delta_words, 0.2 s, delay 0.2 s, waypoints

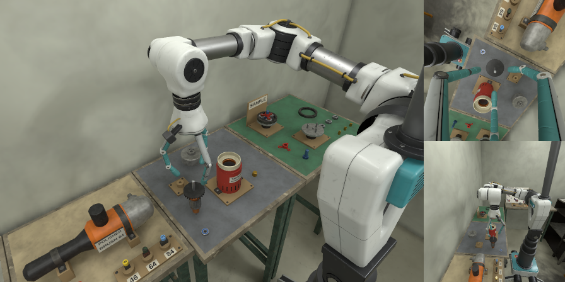R -59 489 502, 1 100 0, -57 0 82, 74, tips 0 -43 199, 38 22 200, -37 22 199. Camera 662, -2 61 79, 100 2 0

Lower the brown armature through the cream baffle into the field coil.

R left 5 down 7 near 5 tipnear 1 open 1t500500500i500500500m499500500
